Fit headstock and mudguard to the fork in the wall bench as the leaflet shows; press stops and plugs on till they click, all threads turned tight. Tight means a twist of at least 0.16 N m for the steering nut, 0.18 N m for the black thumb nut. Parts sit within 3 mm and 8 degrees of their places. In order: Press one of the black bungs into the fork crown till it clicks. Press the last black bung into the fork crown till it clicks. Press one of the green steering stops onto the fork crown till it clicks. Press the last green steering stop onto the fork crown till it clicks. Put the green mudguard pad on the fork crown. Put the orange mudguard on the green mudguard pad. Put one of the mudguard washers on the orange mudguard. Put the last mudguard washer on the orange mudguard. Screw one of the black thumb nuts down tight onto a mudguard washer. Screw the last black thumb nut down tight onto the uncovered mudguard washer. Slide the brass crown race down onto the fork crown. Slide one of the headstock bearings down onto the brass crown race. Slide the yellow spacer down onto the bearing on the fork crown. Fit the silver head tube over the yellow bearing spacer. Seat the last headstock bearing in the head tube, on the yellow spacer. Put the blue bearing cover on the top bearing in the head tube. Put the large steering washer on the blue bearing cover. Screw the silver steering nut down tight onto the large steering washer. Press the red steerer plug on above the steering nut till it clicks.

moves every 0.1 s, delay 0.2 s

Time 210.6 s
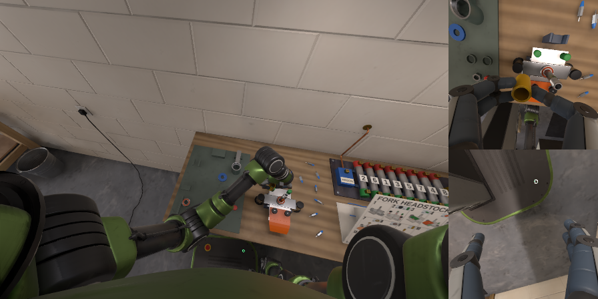C557 R553797228503600508537491593126t500425646i512574647m488574647e551655226 L554679315496600502598504482019t500518629i512482631m488483630e474651268

L530504488
L516508493
L505509497
L501507499
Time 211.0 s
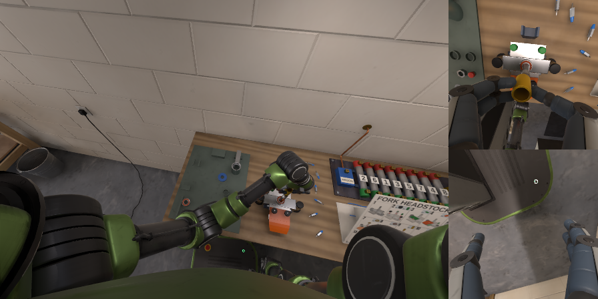C557 R553797228503600508537491593126t500425646i512574647m488574647e551655226 L571678309496600502598504480019t500518629i512482631m488483630e484647270

L499504499
hold
hold
Lt500496499i500506497m500505498
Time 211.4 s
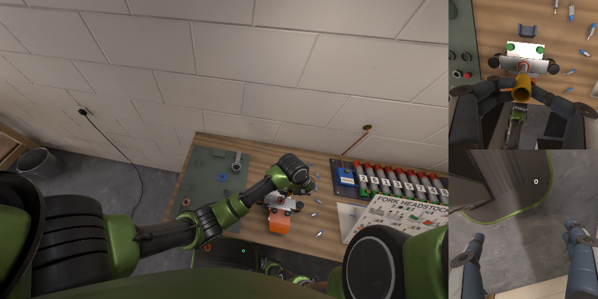C557 R553797228503600508537491593126t500425646i512574647m488574647e551655226 L572680309496600502598504480019t500518629i512482631m488483630e485647270

hold
hold
hold
hold
L498499499
